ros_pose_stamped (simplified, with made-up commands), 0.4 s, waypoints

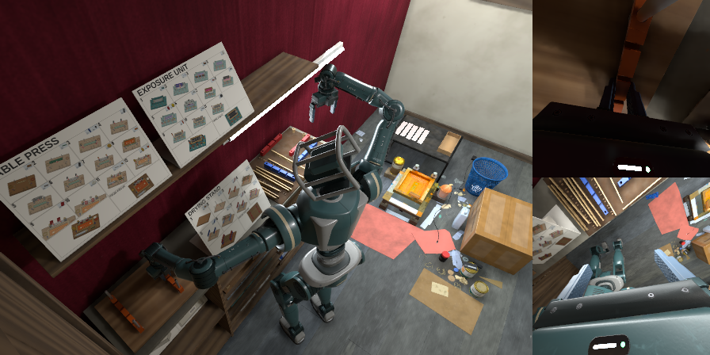R 372 -239 498, 0 0 -100, 0 -100 0, 110. L 287 658 47, 1 0 -100, 31 -95 0, 19. Base. Camera -525 632 1430, 57 -36 -74, -54 -84 -1
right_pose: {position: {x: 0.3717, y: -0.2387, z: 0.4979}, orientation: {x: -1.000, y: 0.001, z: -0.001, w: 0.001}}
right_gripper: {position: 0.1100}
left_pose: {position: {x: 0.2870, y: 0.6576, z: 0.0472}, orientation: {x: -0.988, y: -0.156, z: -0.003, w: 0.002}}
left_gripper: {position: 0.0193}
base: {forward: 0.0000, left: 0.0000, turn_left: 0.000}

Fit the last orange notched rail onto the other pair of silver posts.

right_pose: {position: {x: 0.3721, y: -0.2381, z: 0.4979}, orientation: {x: -1.000, y: 0.000, z: 0.000, w: 0.000}}
left_pose: {position: {x: 0.2878, y: 0.6568, z: 0.0462}, orientation: {x: -0.988, y: -0.155, z: -0.003, w: 0.002}}
left_gripper: {position: 0.0333}
base: {forward: 0.0001, left: -0.0001, turn_left: 0.000}
